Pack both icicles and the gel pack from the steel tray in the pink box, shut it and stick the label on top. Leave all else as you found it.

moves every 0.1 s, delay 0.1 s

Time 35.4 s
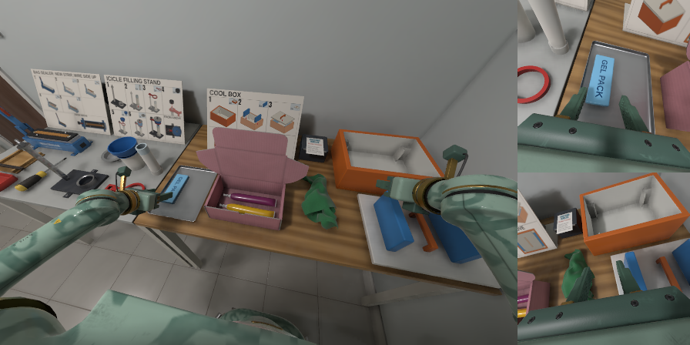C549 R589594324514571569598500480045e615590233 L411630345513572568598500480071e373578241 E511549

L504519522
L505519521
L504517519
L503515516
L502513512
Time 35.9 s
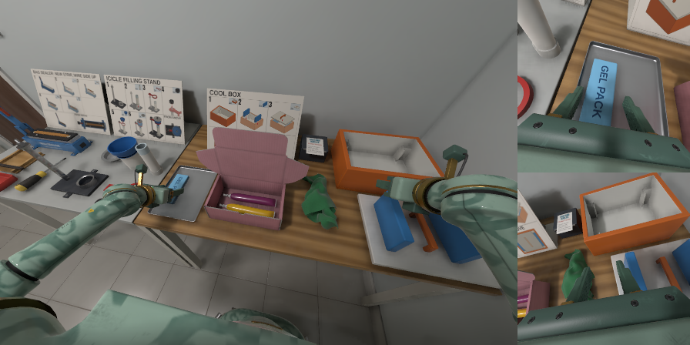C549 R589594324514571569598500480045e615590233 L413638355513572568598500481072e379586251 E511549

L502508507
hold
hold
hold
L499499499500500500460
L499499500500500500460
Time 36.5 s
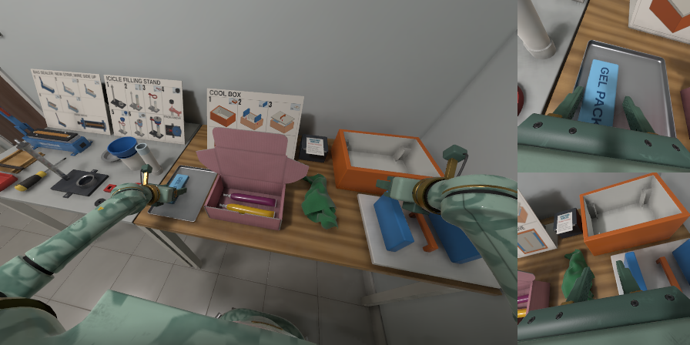C549 R589594324514571569598500480045e615590233 L414642358513572568598500481072e382588254 E511549

L500500500500500500460
L500500500500500500490
L500500499500500500490
L500500499500500500490
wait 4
L500489500
L501478499500501500500
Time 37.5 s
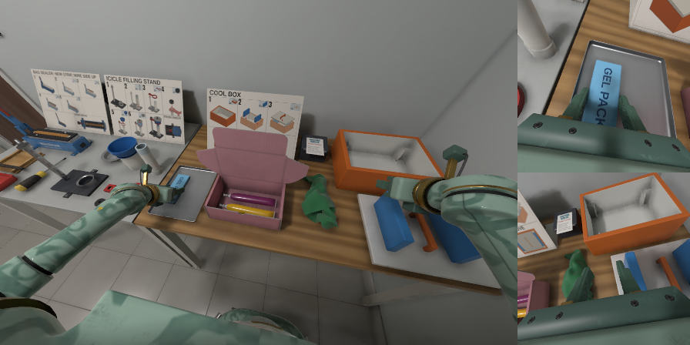C549 R589594324514571569598500480045e615590233 L413642358513572568598500481055e381588254 E511549

L508468496499506502500
L516465491498513504500
L523462486497519506500
L527463481496522506500
L529466478496523507500
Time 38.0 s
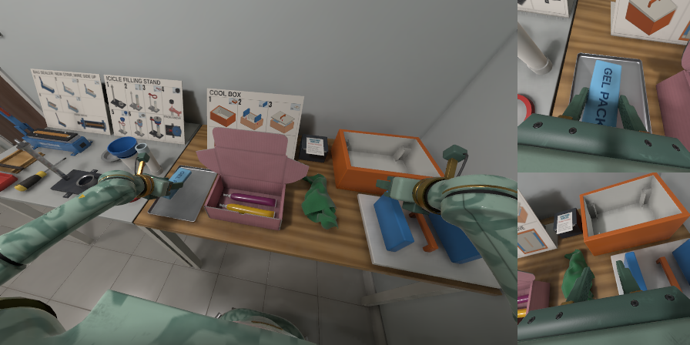C549 R589594324514571569598500480045e615590233 L419627355520575564594504466055e373576257 E511549

L530471478496524506500
L532478480496524506500
L535483482496524505500
L539487484497524504500
L543490487497525504500
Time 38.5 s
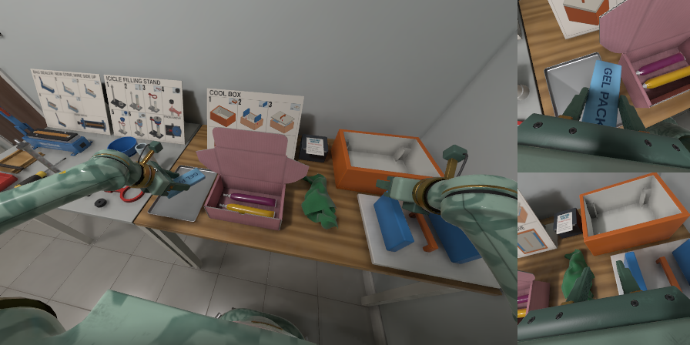C549 R589594324514571569598500480045e615590233 L436613344534582546571510430055e368561266 E511549

L547493489498525504500e524532527
L550495491498524504500
L552497493498524504500
L553498495499524504500
L553500496499524504500
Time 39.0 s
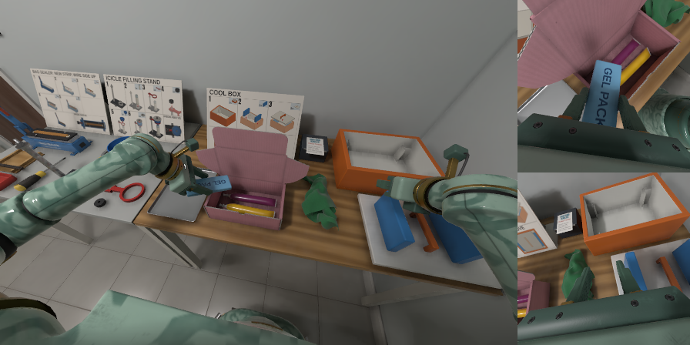C549 R589593324514571569598500480045e615589233 L458610339543586526537510408055e381575280 E511549

L553502496499523504500
L548503498498522504500
L541503499499520504500e543507526
L527503500499515503500
L515503500500509502500
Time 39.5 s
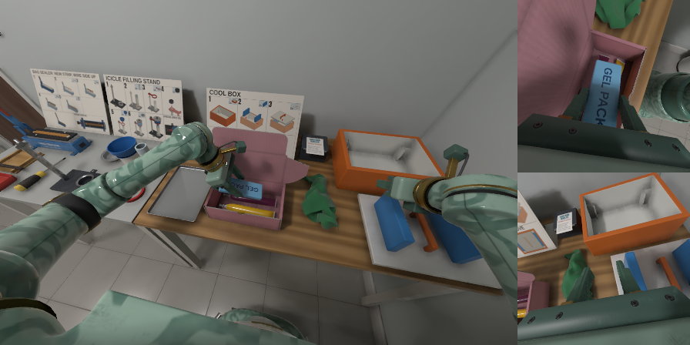C549 R589593324514571569598500480045e615589233 L486612337543590503491507401055e404581298 E511549

L506502501500504501500
L503501500500502500500
L501500500500501500500
hold
hold
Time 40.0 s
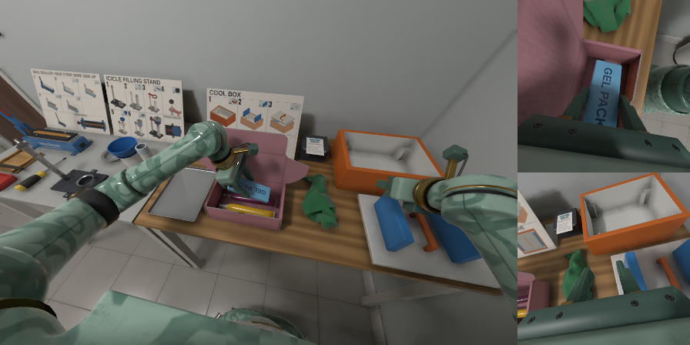C549 R589594324514571569598500480045e615590233 L491613338541591498481507402055e410582301 E511549

hold
L498509501
L496520502
L496530503
L497534502
L498530501
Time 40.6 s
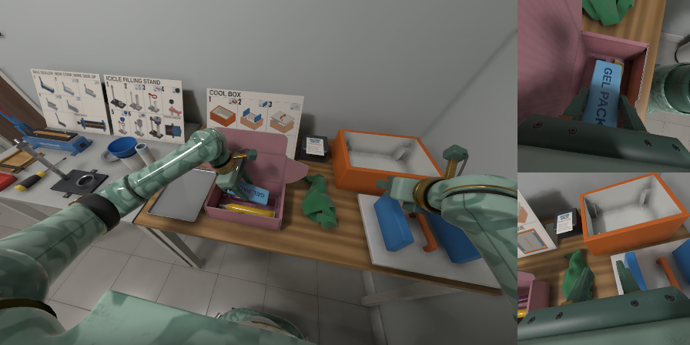C549 R589594324514571569598500480045e615589233 L490621339541591498481506402055e410585298 E511549

L497523501
L497519501
L497518500
L499511500
hold
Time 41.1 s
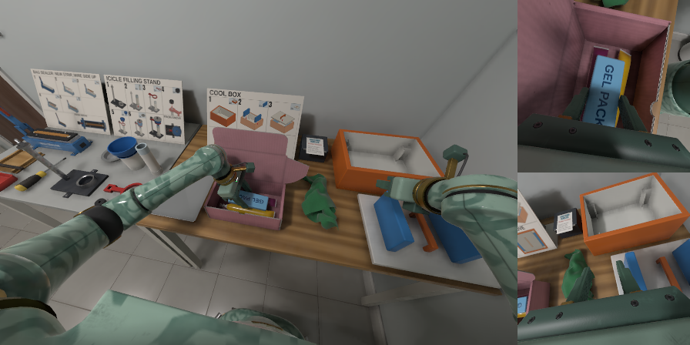C549 R589594324514571569598500480045e615590233 L489633339542591498481506402055e411590294 E511549

hold
hold
L500499500500500500500
hold
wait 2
R491501505502497500500 L500500500500500500518
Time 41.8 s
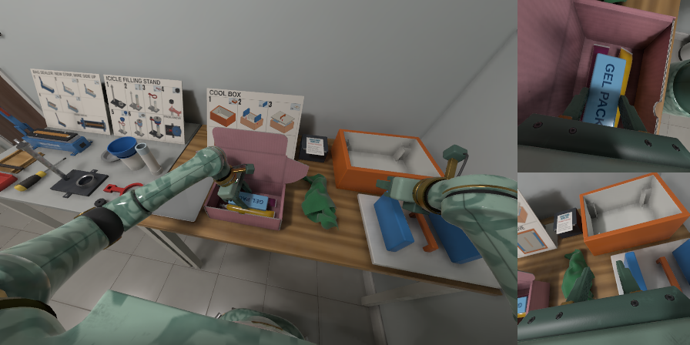C549 R589594324514571569598500480045e615589233 L488634339542591498481506402055e411590294 E511549

R481504512505492500500 L499499500
R472505517508488499500 L496492499501500501500
R467505520511485499500 L492484499
R467504519512481499500 L489478500
R470503517511479498500 L488475500
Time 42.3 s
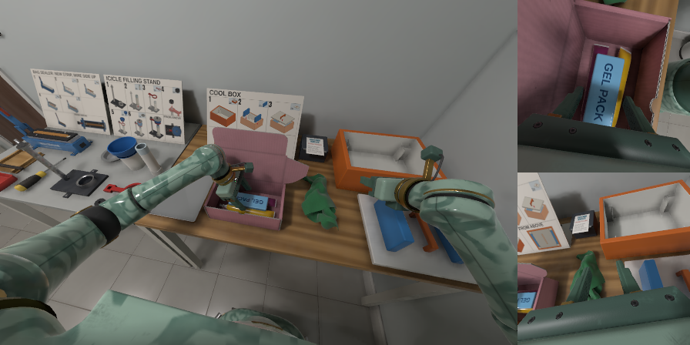C549 R578596331503564577600501496045e611593234 L487631339541591498481507402073e409589294 E511549

R474502515509478498500 L487473501
R476502513508477497500 L486472501499501500500
R479501510506476497500 L481469503498501498500
R481501508504476497500 L475467503497501496500
R483501507503476497500 L469466503496501494500
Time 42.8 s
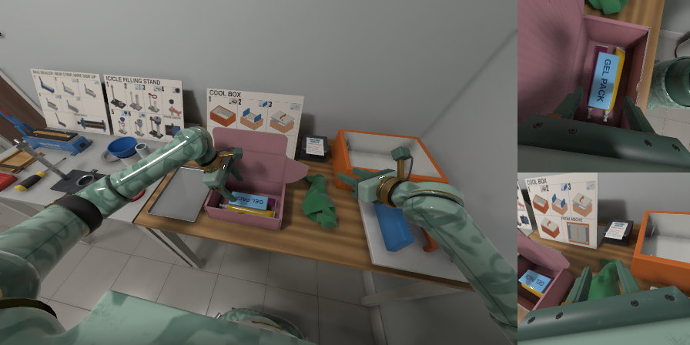C549 R565598339473553581594494535045e613590234 L479617340542591498481506402073e401581297 E511549

R484501506501476497500 L467466502496501493500
R485501505500476497500 L465467504496501492500e476482491
R486501505499476497500 L464469507496501492500
R486502505497476498500 L464473513496501491500
R486501504496477499500 L464477520496500492500
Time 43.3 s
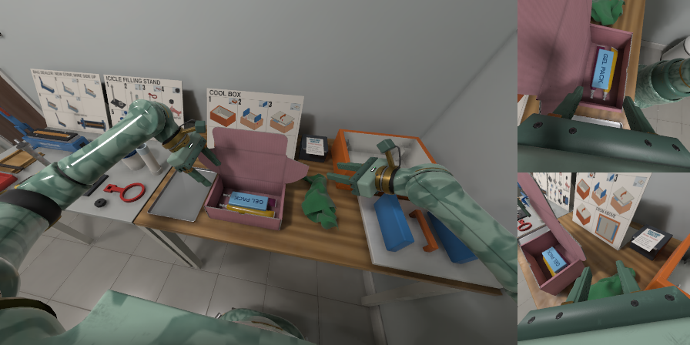C549 R557599342447553566573489567045e618581243 L464601342552585492480503402073e388571293 E511549

R486502504496477499500 L467484528496500493500
R486502504495477499500 L472490534497500494500
R486502504495478500500 L481498537498500495500
R487502504495481500500 L488504535499499497500
R490502503496486500500 L495507527500499499500
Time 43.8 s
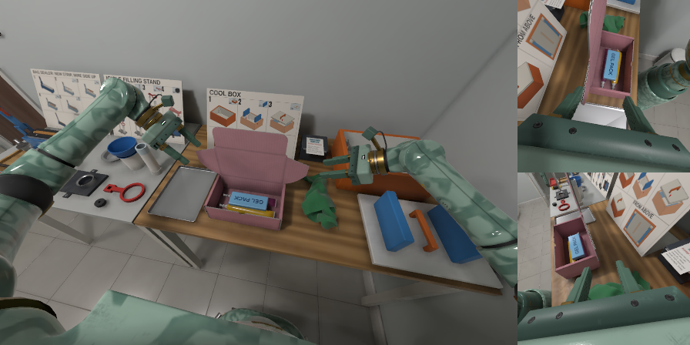C549 R550600344426558535539494592045e612578259 L447591355563576487480500402073e389565297 E511549

R493502502497491500500 L499507517
R496501501499495500500 L501505509
R498501501499497500500 L501502504
R499500500
R500500500500500500500 L500500500500500500500
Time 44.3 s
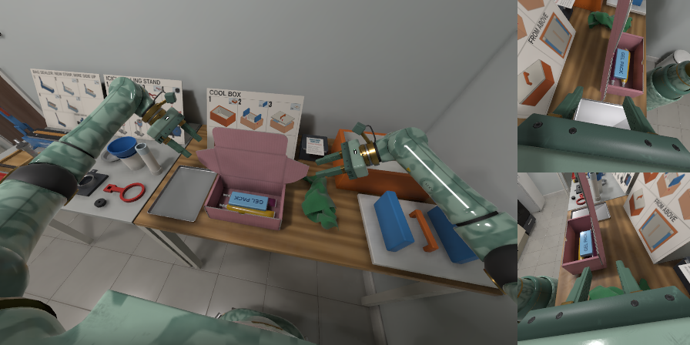C549 R546601346421559517520499598045e607576267 L445594366565575487480500402073e396565303 E511549

hold
hold
R492504500 L504507498500499500473
R484509501 L507515497
R477514502 L512521496
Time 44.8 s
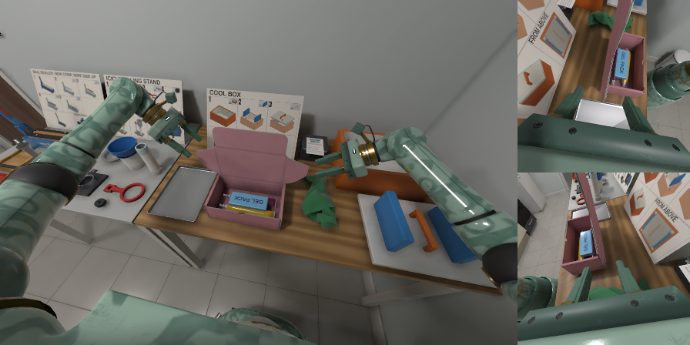C549 R545602346421559516520500598045e606576268 L446595366565575487481500402059e396566303 E511549

R476515504 L515521496
R479514503 L515518496
R484511502 L511513497
R491506501 L507506498
hold
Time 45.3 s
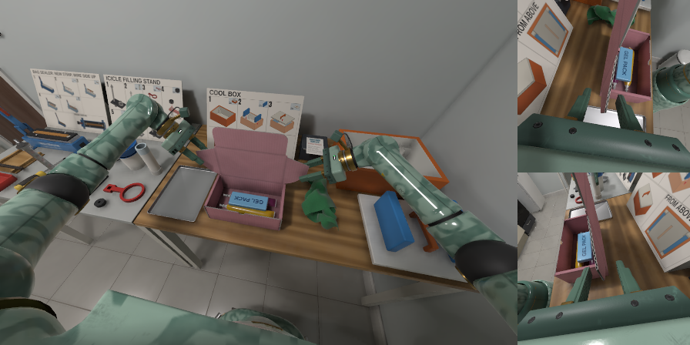C549 R534609348421559516519500598045e600580270 L452605364565575487481500402046e399571301 E511549

hold
hold
hold
R500500499500500500460 L499500499500500500460
R500500499500500500460 L500500499500500500460
R500499500500500500460 L500500500500500500465
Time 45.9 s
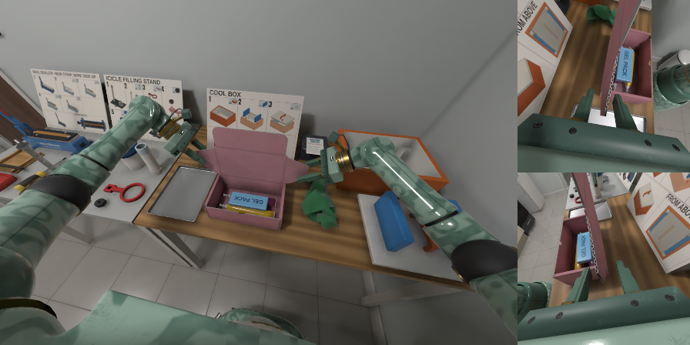C549 R533610348421559516520500598031e599581270 L453606364565575487481500402019e399572301 E511549

R500499500500500500485 L500499500
hold
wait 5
R500498499
hold
hold
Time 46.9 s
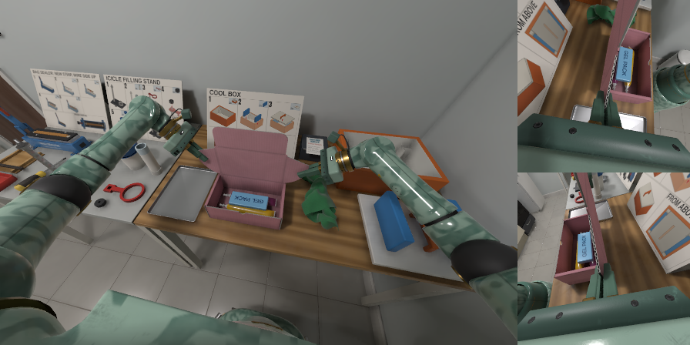C549 R533610348421559516519500598002e599581271 L453606364565575487481500402003e399572301 E511549

hold
R500499498500505500500 L500499497501495500500
R499499495500512500500 L500499495501488499500
R498499491500517500500 L500499492501483499500
R497499490500520500500 L500499491500480499500
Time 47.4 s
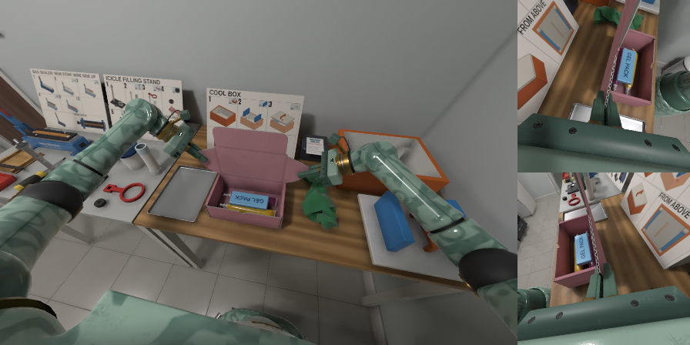C549 R533610347423559525530500595003e601582267 L453606363566575495492500400003e396573298 E511549

R496500490500523500500e511511476 L501500491500477499500e479507473
R494500490500525500500e506512477 L501500490500475499500e480505472
R493500490499525500500e499515481 L502499490500475499500
R492500490499525501500 L503499490500475500500
R491501492499525501500 L505499491500475500500
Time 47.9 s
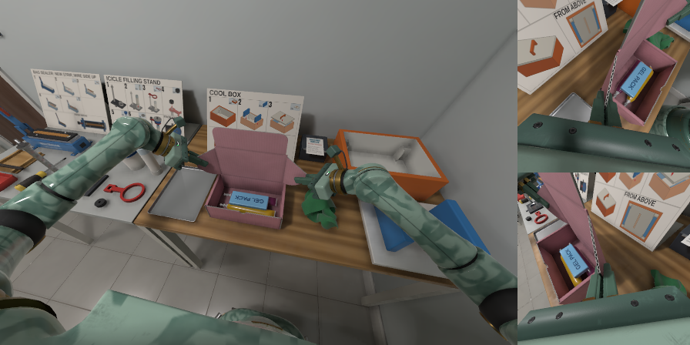C549 R531610342439559553565499576003e606588255 L453606359563574521531500405003e385576284 E511549

R490501493499525500500 L505499491500475499500
R490501494499525500500 L506499491500476499500
R490501495499525500500 L507499492500476499500
R489502496499525500500 L508499493500476499500
R489502497499525500500 L509499494500476499500
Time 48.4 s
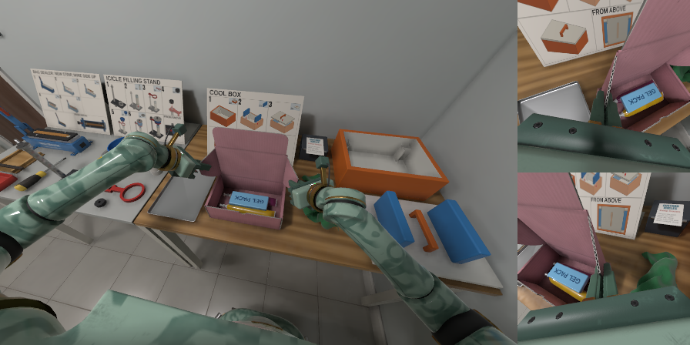C549 R526609339473558577594500533003e590602249 L456606354544575550575501434003e380576277 E511549

R489502498499524500500 L509499496500476499500
R488502499499524500500 L509499497500475499500
R488502500499525500500 L509499497500475499500
R488503499500524500500 L509499497501476498500
R489505497505521499500 L508501496506479497500
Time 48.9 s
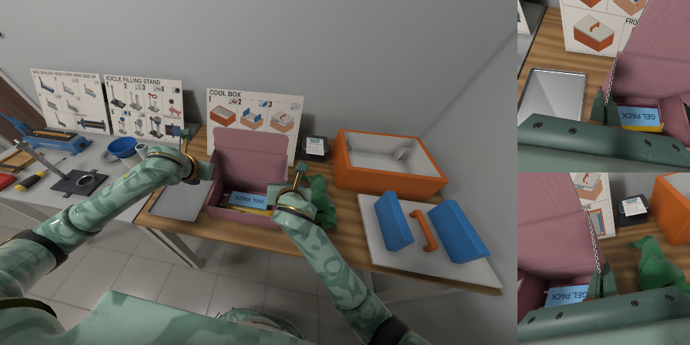C549 R520609338511558581599501486003e560611246 L460606352516575565597501475003e391587280 E511549

R491508494510516498500 L506503493512483496500
R494511491517509497500e507503491 L502507489518490494500
R496514489521503495500e524505490 L499509487523497494500
R497516489522500494500e526504491 L498510487524500495500
R498516490521499495500 L498510488521501495500
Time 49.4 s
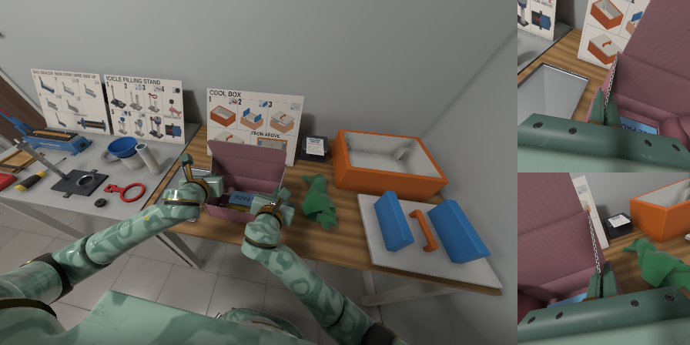C549 R517612336529536589594505467002e554612242 L462609348506555583600497495003e396596271 E511549

R499514493517499495500 L499508491517501496500
R499512495512500496500 L500507493512501497500
R499508497506500497500 L501503496
R499505499502500498500 L501501498501501499500
hold
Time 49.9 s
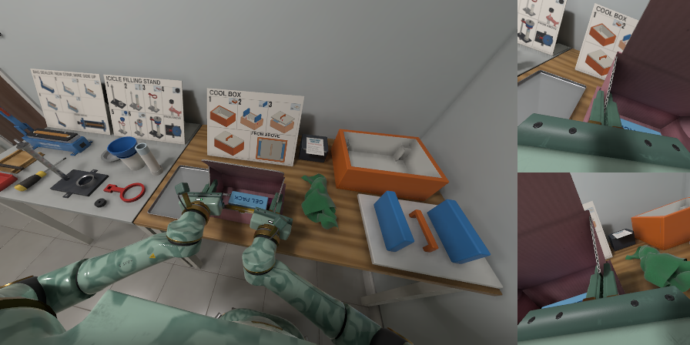C549 R516617332530509595595508470002e560612240 L461614344508529596600494494003e392597260 E511549

hold
L501499499498501499540
L501499499499501499540
L501499500499501500540
L500500500499501500518
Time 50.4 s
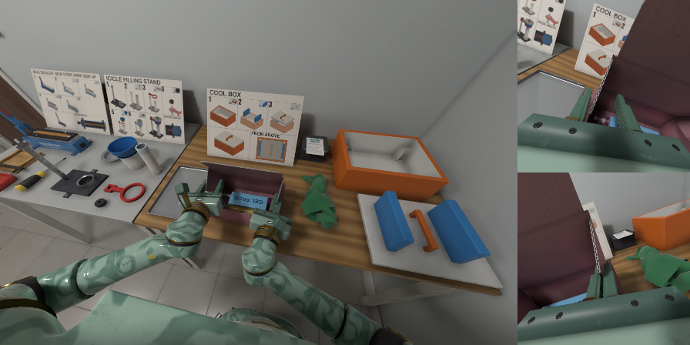C549 R516617332530508595595507470002e560612240 L461614344509529595600493493045e392597260 E511549

hold
hold
hold
Le507508489
L500499501e515516475
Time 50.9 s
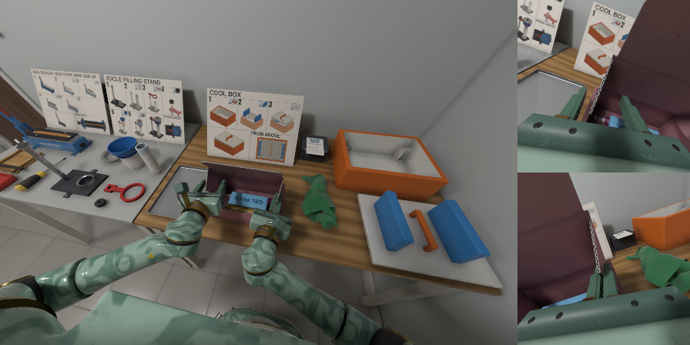C549 R516617332530508595595507470002e560612240 L461614344509529595599493492060e391596260 E511549

Le522520468
L499498500501499501500e525519466
Le529518467
L499499500e531517468
L499498495e526512470
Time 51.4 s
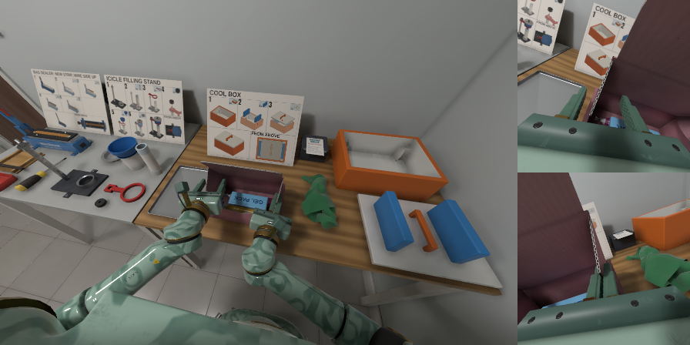C549 R516618332530508595595507470002e560612240 L461614344509530595599493493060e402605245 E511549

L498494485e511503474
L493491480500504502500e484490483
L485491484498513505500
L481491491496520507500
L480491499495524509500
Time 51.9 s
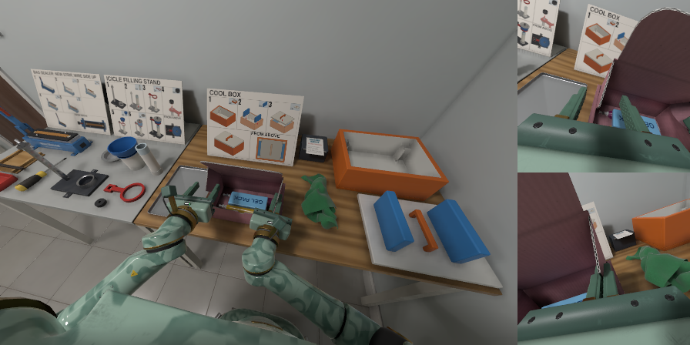C549 R516617332529508595595507470002e560612240 L457610337519532593598497481060e399603235 E511549

L482491504495525510500
L485491507495525510500
L487492508495525509500
L488491509495525509500
L488490509494524510500
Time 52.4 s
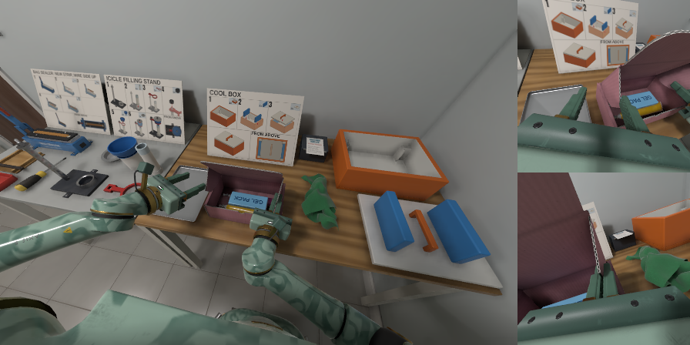C549 R516617332530508595595507470002e560612240 L448605341551545574580509440060e367565254 E511549

L489489510494524510500
L492487511495524509500
L495485511495525509500e531422548
L498481512495525510500e541428546
L501478513495524509500e548439541
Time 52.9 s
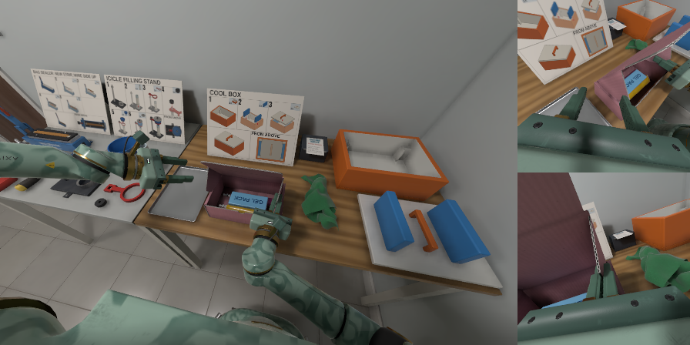C549 R516618332530508595595507470002e560612240 L444598347568560542544513411060e371521278 E511549

L504477512494524509500e550452535
L508473513495525509500e550463531
L517470512495525510500e544474525
L527470508495523509500e537485521
L536473504496519508500e529492516
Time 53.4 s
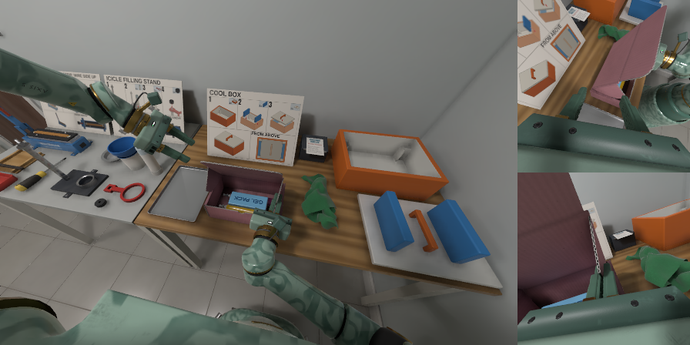C549 R516618332530508595595507470002e560612240 L450583354567574506499509400060e396497296 E511549

L544477499497513505500e521497512
L549485493498508503500e514500509
L549495487499505502500e509504508
L541503483500503501500e503507507
L527511480e495510504
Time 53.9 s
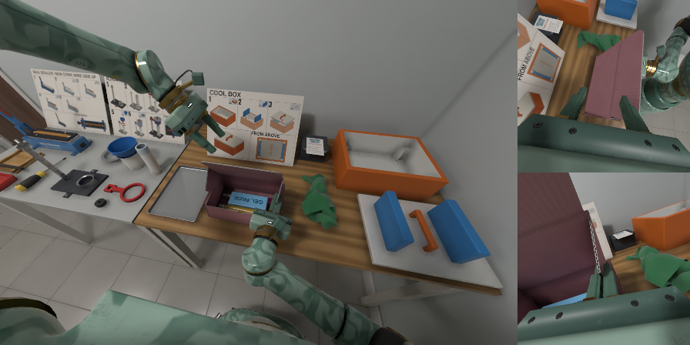C549 R516617332530508595595507470002e560612240 L472575351561579490480503402060e407495303 E511549

L513515479e488512501
L503517478e484512498
L498518480e484513498
L497521482
R501501500 L498525486
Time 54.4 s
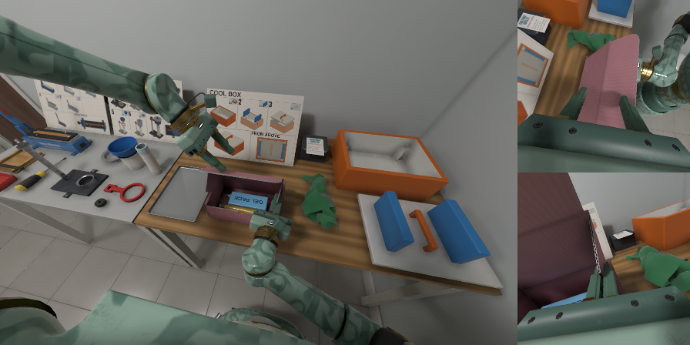C549 R516618332530507595595507470003e560612240 L479583341561579490480503402060e402501303 E511549

L498528491
L499528497
L500528503
L502526508
L502522512501500500500
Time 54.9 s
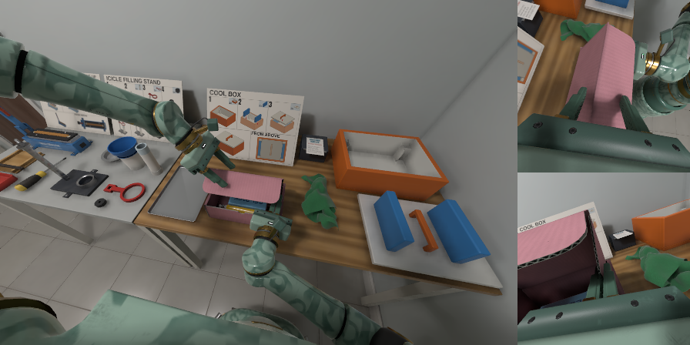C549 R516618332529507595595507470002e560612240 L479597338561579489479503402060e401508307 E511549

L502516511
L501509507
hold
hold
L499502501501500500485
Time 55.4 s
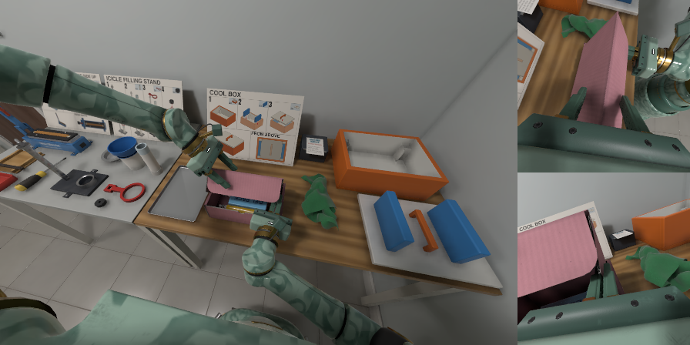C549 R516618332529508595595507470002e560612240 L479602341561579489479503402061e404513310 E511549

hold
hold
hold
hold
L500502501500500501492
hold
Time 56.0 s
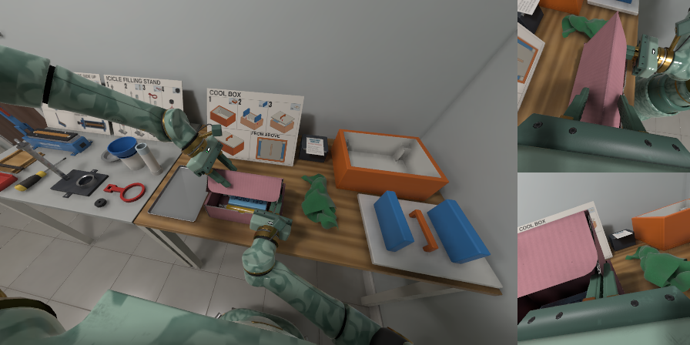C549 R516618332530508595595507470002e560612240 L479602341561579490479503402053e403513310 E511549

hold
R500500500499500501522
hold
L500502501501500500500
hold
